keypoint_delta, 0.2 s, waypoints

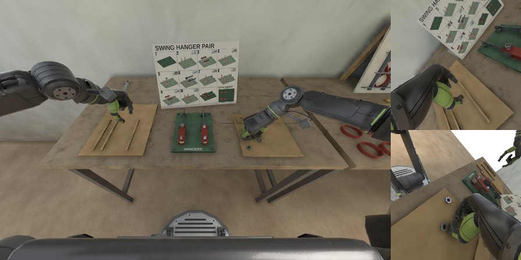R 239 467 339, 1 100 1, -97 1 -25, 5, tips 18 32 106, 18 60 107, 7 43 73, -10 40 65, -21 39 58. L -266 349 367, 0 100 0, -26 0 -97, 22, tips 15 -21 124, 15 -72 125, 7 -44 74, -10 -40 66, -21 -39 59. Base. Head 0 50. Camera 463, 0 77 64, 100 0 0

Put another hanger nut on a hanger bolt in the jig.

R500495500496500499506500501t500503499i501497499m500500497r500500497l500500499 L500500500501500504499500495t500500500i500500500m500500500r500500500l500500500 B500500500
